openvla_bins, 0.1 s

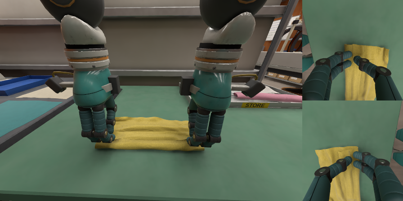R 98 78 241, 0 88 48, -5 48 -88, 1, tips 0 -10 145, 12 9 146, -12 8 146. L -100 73 251, 0 88 48, 5 -47 88, 3, tips 0 10 145, 12 -9 146, -12 -9 146. Base. Head 0 26. Camera 211, 0 -90 -44

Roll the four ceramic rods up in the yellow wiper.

128 128 128 128 128 128 9 128 128 128 128 128 128 128 128 128 128 128 128 128 128 128 11 128 128 128 128 128 128 128 128 128 128 128 128 128 128
